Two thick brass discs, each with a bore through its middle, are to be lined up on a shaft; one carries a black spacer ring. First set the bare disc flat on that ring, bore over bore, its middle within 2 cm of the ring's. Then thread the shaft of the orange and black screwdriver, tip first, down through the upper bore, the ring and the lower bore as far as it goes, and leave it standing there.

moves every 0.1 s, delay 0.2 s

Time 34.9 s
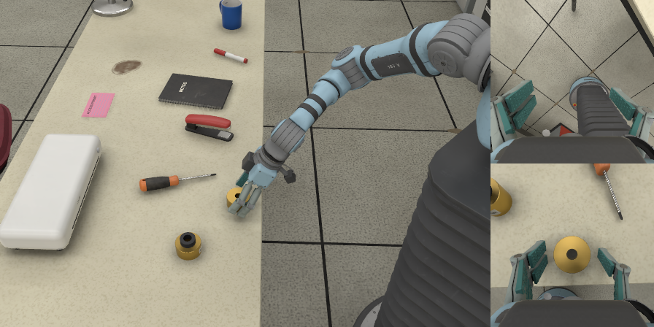C543 R496731466453588503505500600088e563662506 L579678292500600500431500572120e620639332

R500500500500500500460
R500500500500500500472
hold
hold
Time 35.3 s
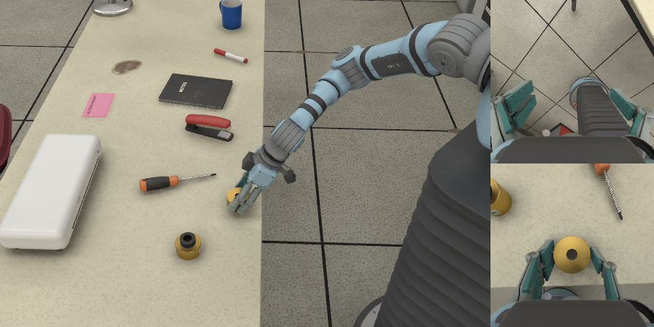C543 R496731466453588502505500600059e563662506 L579679292500600500431500572120e620639332

R501499500
R500493499
R497485496
R491475489500498500500
R486468480500497500500
R479468471500494501500
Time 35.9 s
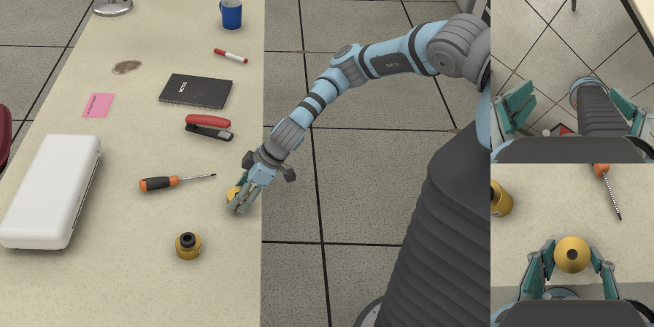C543 R495729466453588503505500600059e562660506 L579679292500600500431500572120e620639332

R474473464499491501500
R470480460499490501500
R470484459499490502500
R471489459500490502500
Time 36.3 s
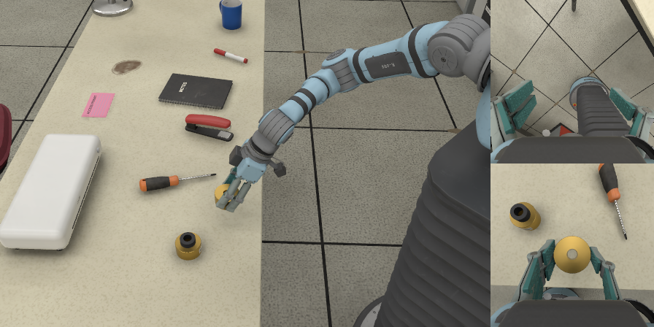C543 R488718455454589499497500600059e556662499 L579678292500600500431500572120e620639332

R472492461500490502500
R476495465499493502500
R481498472499496502500
R487499481
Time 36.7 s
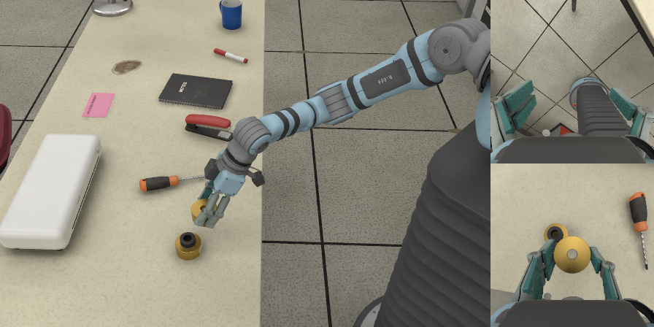C543 R475714439455589493483499599059e550670479 L579679292500600500431500572120e620639332

R491499487
hold
R500498498
hold
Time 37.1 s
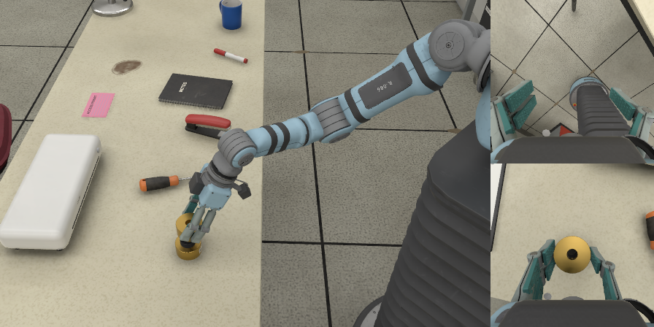C543 R469715430454588491480500598059e547671467 L579679292500600500431500572120e620639332

hold
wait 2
R501496500
hold
hold
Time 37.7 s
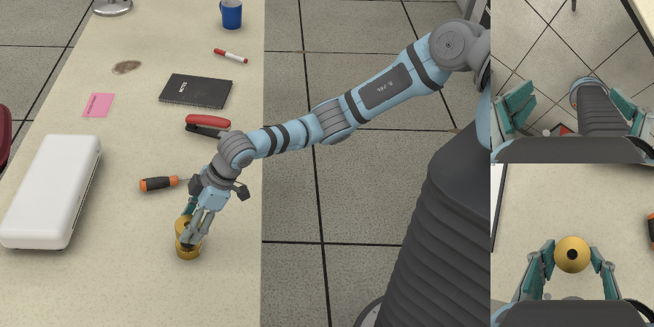C543 R469715430454588490480500598059e547671466 L579679292500600500431500572120e620639332

hold
R499502501
R497506501
R498508501
R500508500
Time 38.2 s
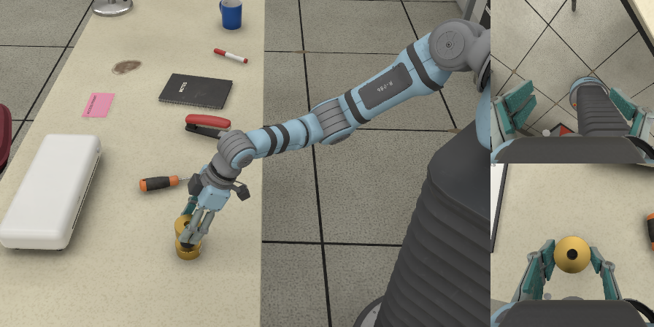C543 R468715430454588490480500598059e547671466 L579679292500600500431500572120e620639332

R501507500
R501504500
hold
hold
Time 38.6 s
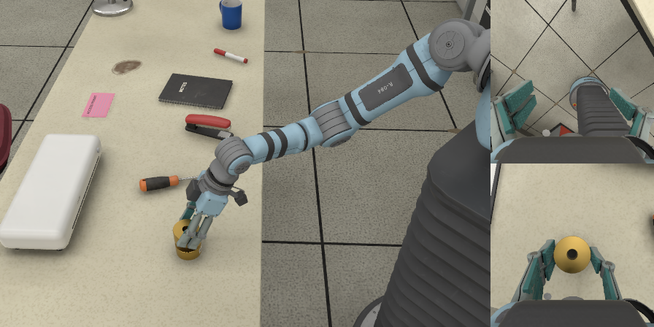C543 R467720430454588490480500598059e547671464 L579679292500600500431500572120e620639332

hold
hold
R501500500500500500521
hold
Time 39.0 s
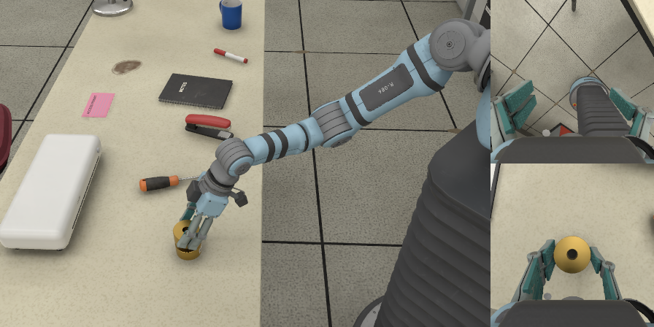C543 R467720430453588490480500598059e547671464 L579679292500600500431500572120e620639332

R501499500
hold
R500499500
R500497501
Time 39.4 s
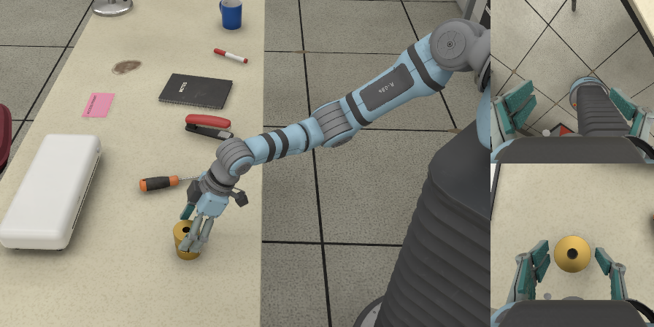C543 R468720430453588490480500598080e547671464 L579678292500600500431500572120e620639332

R503490502
R507482504
R507468509501500500500
R506457515503499499500
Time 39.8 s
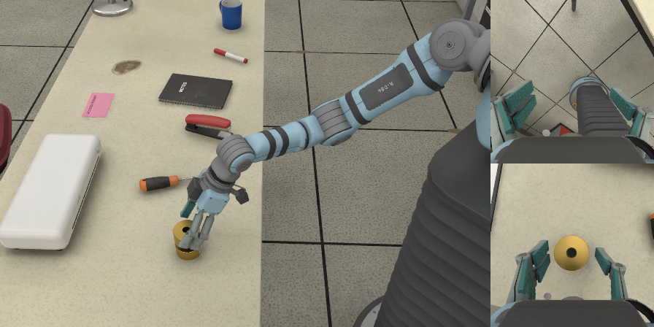C543 R468717430453588490480500598080e547671465 L579679292500600500431500572120e620639332

R502449520504499498500
R497448524506499497500
R493448528507498497500
R490450531507498497500
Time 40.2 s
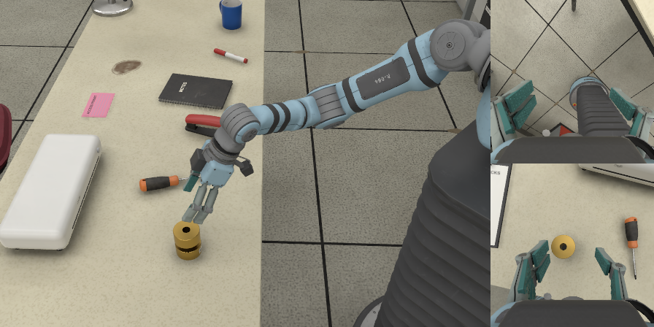C543 R470699437454589493478496598080e545666473 L579678292500600500431500572120e620639332

R487452534507498498500
R485455537507499498500
R483459541507499498500
R481466544507499498500
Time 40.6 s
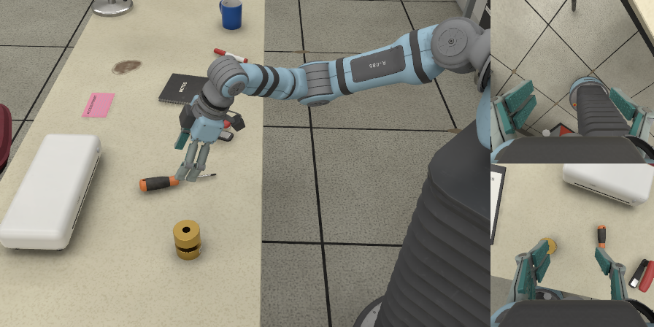C543 R466680449457590501475488596080e538654478 L579679292500600500431500572120e620639332

R478477548507499498500
R476489549507499498500
R477504541506499499500
R479515531
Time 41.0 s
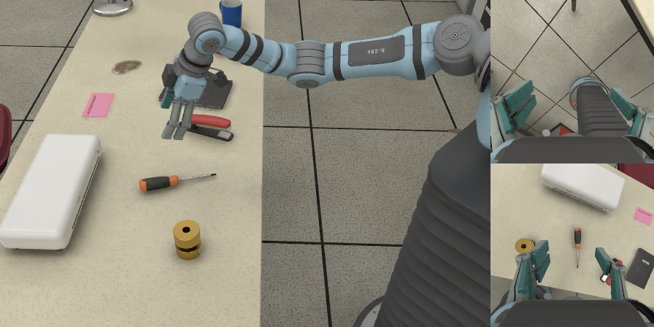C543 R457668468461592507473481594080e532643479 L579678292500600500431500572120e620639332

R485518517503500502500
R490516508
R495509503
hold
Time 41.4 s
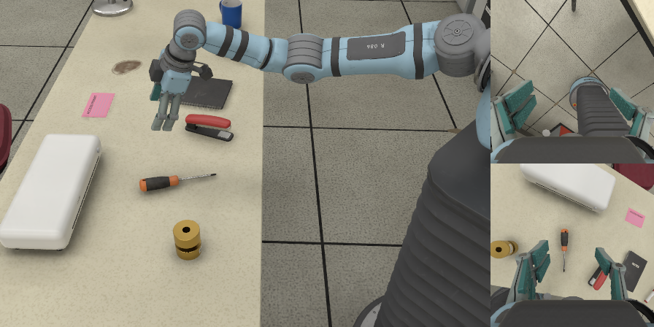C543 R450673479461592511471477593080e530638476 L579679292500600500431500572120e620639332

hold
hold
hold
hold
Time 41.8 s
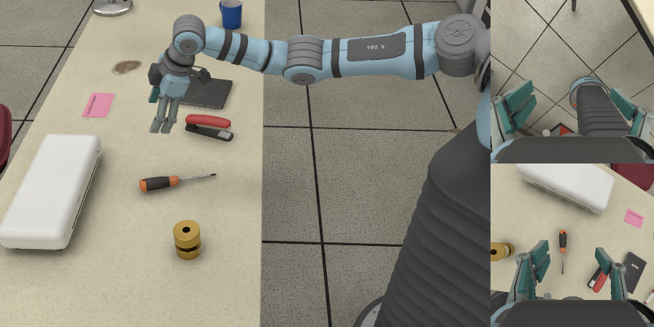C543 R449675479460591512472476593080e530638475 L579678292500600500431500572120e620639332

hold
R500500500
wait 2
R500500499
R500503500 L500503500
R500508500e499507498 L500508500e500509500
R500514500e499515499 L500515500e500516500
R501521500e499522499 L500521500e500523500
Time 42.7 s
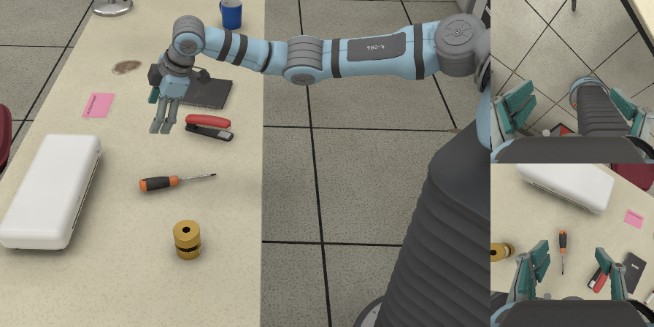C543 R449675479460591512472476593080e530638475 L579679292500600500431500572120e620639332

R500524500e500524500 L500524500e500524500
R500529500e501525500 L500529500e501527501
R500526500e500523499 L500526500e501525501
R501523500e500523500 L501523500e500523500
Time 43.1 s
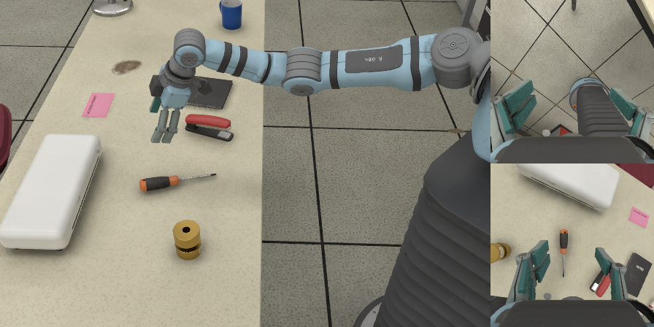C543 R449683479460591512472476593080e530646475 L579687292500600500431500572120e620647332

R501521500e500522500 L501520500e500522500
R501520500e500520500 L500520500e500521500
R500519500e499519499 L500519500e500520500
R500519500e499520499 L500520500e500520500
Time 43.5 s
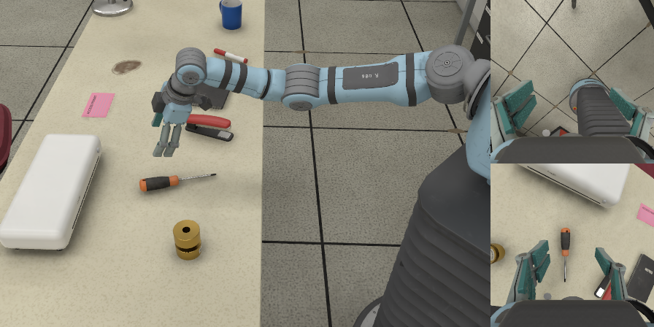C543 R449694479460591512472476593080e530656475 L579697292500600500431500572120e621657332

R500521500e500521499 L500521500e500521500
R501521500e500521500 L500522500e500521500
R501520500e500520499 L500520500e500521500
R500518501e499520499 L500518500e500520500
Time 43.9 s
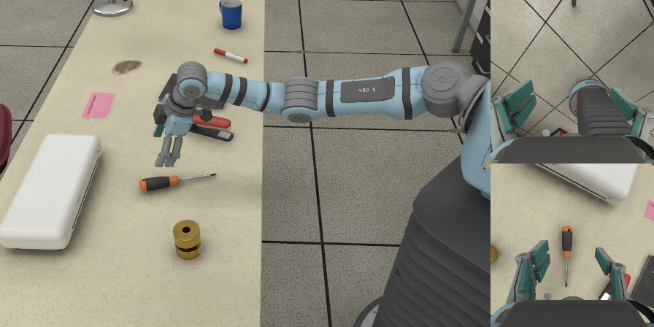C543 R449702479460591512472476593080e530664475 L579706292500600500431500572120e621665332

R500521500e499521499 L501520500e500522500
R501521500e500521499 L501521500e500522500
R501521500e500521500 L500522500e500521500
R500519500e500520499 L500520500e500520500
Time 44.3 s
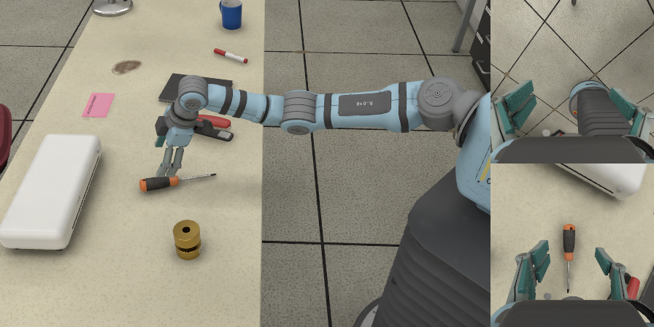C543 R449710479460591512472476593080e530673475 L579714292500600500431500572120e621674332

R500517500e499519499 L500516500e499519499
R500511500e499515498 L500510500e499514499
L500504500
hold
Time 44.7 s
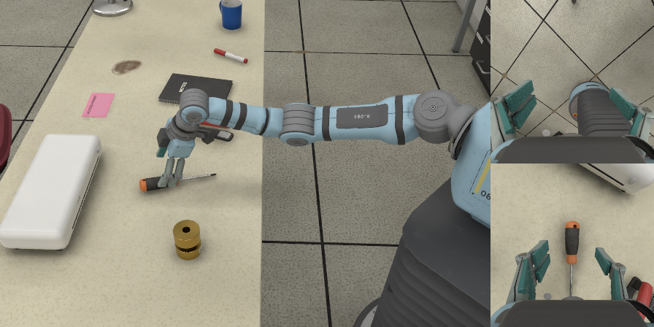C543 R449719479460591512472476593080e530681475 L579722292500600500431500572120e621682332

hold
hold
hold
R498506501500500500466
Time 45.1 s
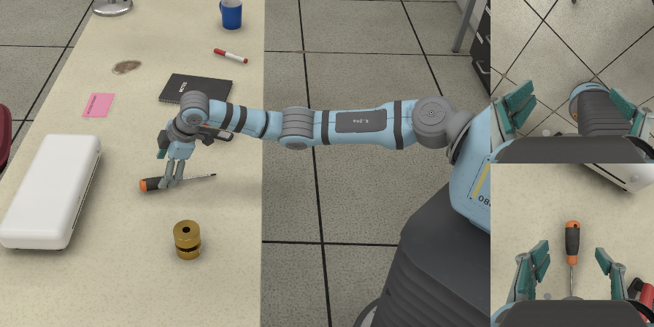C543 R449719479460591512472476593080e530683475 L579723292500600500431500572120e620684332

R495511502
R493516502
R492518502
R493516502501500500500
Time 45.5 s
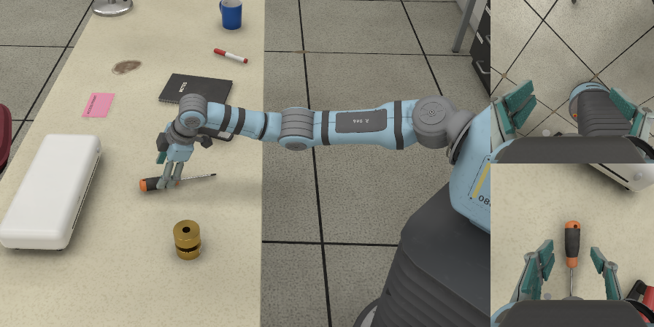C543 R448723480461591511472476593056e529682474 L579723292500600500431500572120e620684332

R494512501501500500500
R496508501
R497506500
R498503500
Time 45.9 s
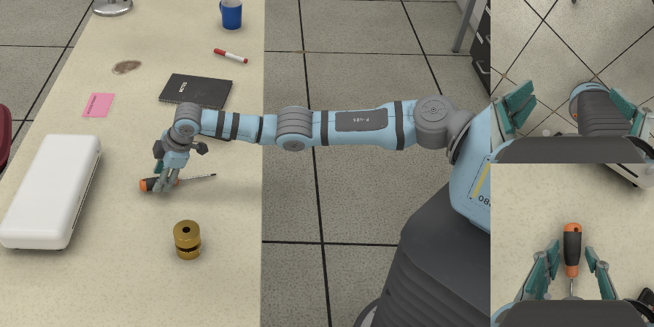C543 R445729480461591512472476593046e527679469 L579723292500600500431500572120e620684332

hold
R500500500
hold
R500500500500500500471
hold
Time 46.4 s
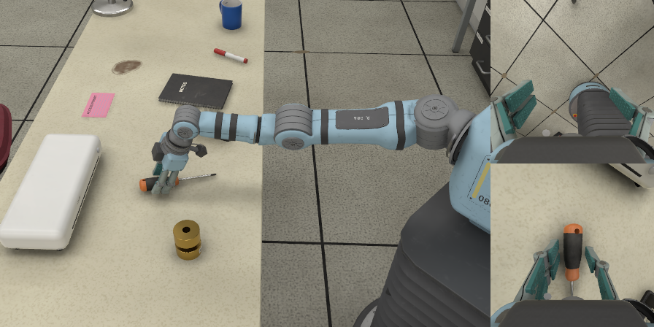C543 R444730480461591512472476593046e527676467 L579723292500600500431500572120e620684332

hold
hold
R500499500
R499491500
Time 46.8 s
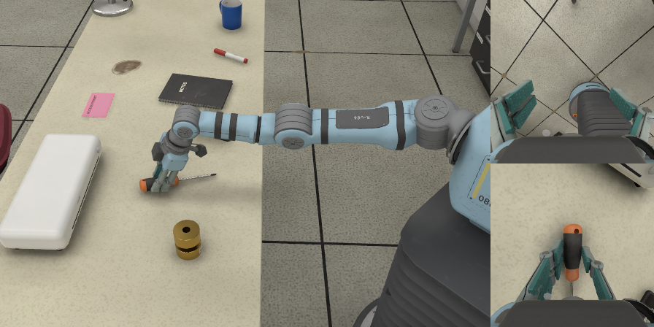C543 R444730480461591512472476593033e527675467 L579723292500600500431500572120e620684332

R498481500500500501500
R497471499499501504500
R497467497498503508500
R498469496497504513500
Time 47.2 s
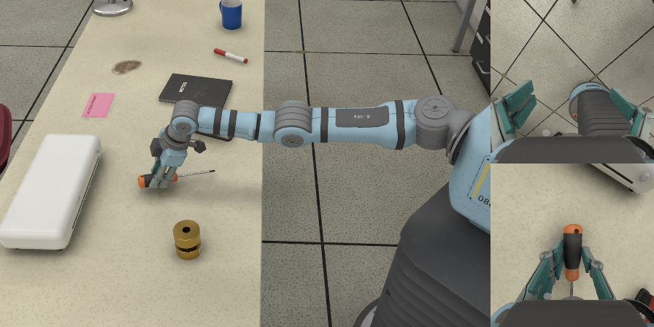C543 R443725480460591512472475593033e526674467 L579723292500600500431500572120e620684332

R499476495497504517500
R500481495497503518500
R500483495496503519500
R501482494496503520500
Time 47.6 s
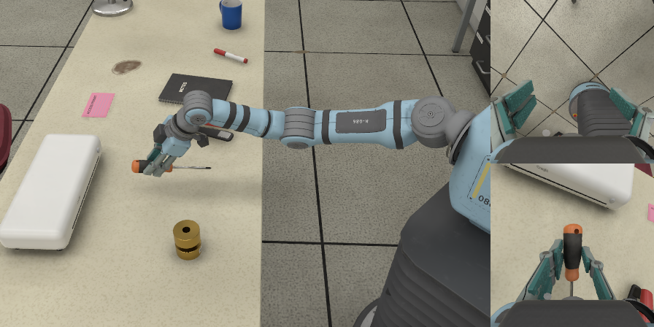C543 R442713479443582512483474595033e531684477 L579723292500600500431500572120e620684332

R502482493496503520500
R502481492496502519500
R502480491497501519500
R503480489497501520500
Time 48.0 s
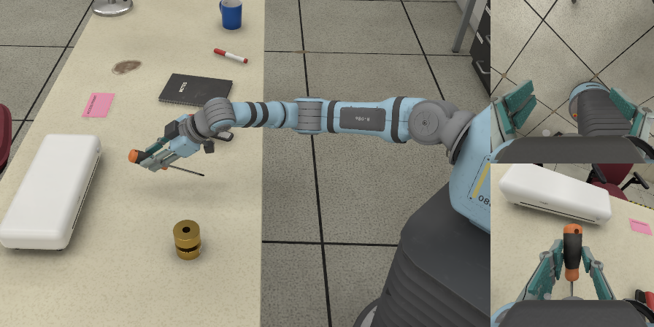C543 R443706476424563512495475597033e538687492 L579723292500600500431500572120e620684332

R504480488497501520500
R505479486498500520500
R505479486498499520500
R507479483498498520500
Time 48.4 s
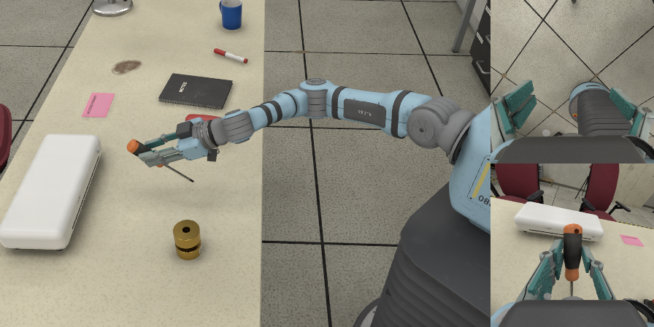C543 R444698472409540511503479598033e543681502 L579723292500600500431500572120e620684332

R508479482498497520500
R510479480498496520500
R511479478498495520500
R514479474498493519500
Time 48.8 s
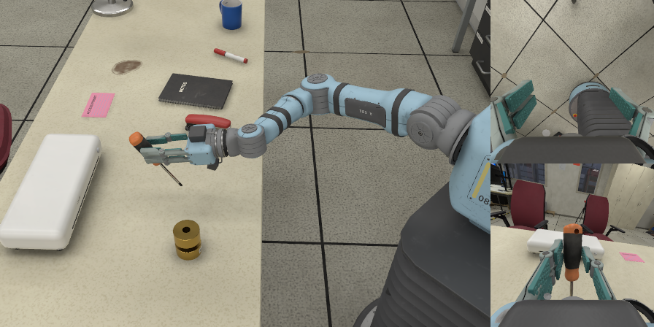C543 R447690465401514508505484599033e545680504 L579723292500600500431500572120e620684332

R516480473497491518500
R518482470496489517500
R519484469495487515500
R521486467494485511500
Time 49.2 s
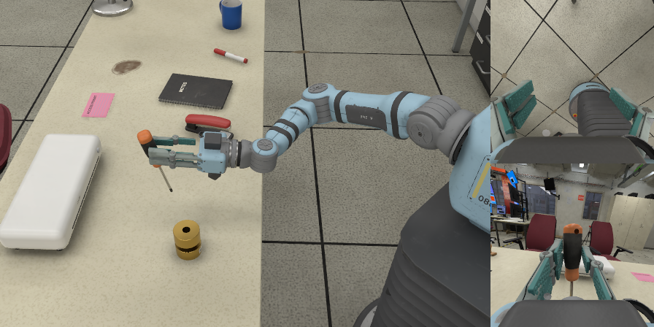C543 R453681454401489497498489599033e547687504 L579723292500600500431500572120e620684332

R522489467494483508500
R523492467494485505500
R523496469495489503500
R520499475497494501500
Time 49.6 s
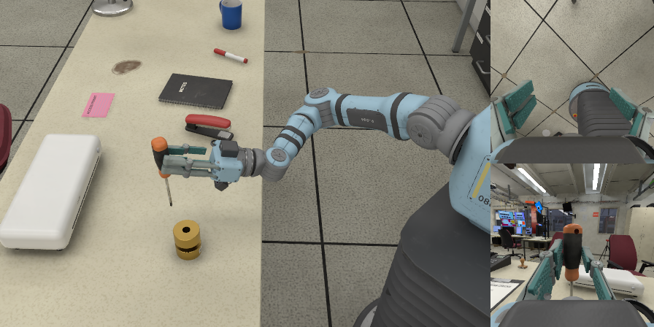C543 R462676441406474478479496598033e548690504 L579723292500600500431500572120e620684332

R515501482
R510502489
R505501494
R502500497
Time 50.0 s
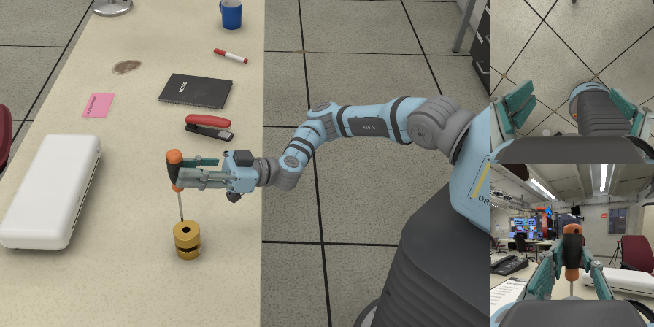C543 R470676432408472473472499596033e551699501 L579723292500600500431500572120e620684332

R501500499
hold
hold
R500505501501500500500
